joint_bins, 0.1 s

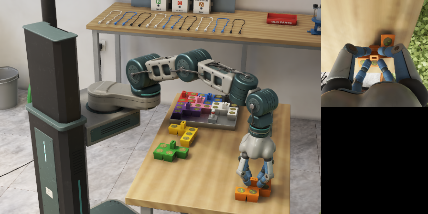R joints 61 31 61 42 0 77 7, 118 -680 854, 0 0 -100, -16 -99 0, 31, tips 0 -25 157, 25 0 158, 0 25 157, -25 0 157. Torso joints 538. Base. Camera -1010 -1463 1740, 61 66 -43, 73 -68 1

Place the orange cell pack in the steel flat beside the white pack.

129 127 129 127 128 128 128 35 128 129 128 127 128 128 128 127 128 129 128 128 128 128 128 128
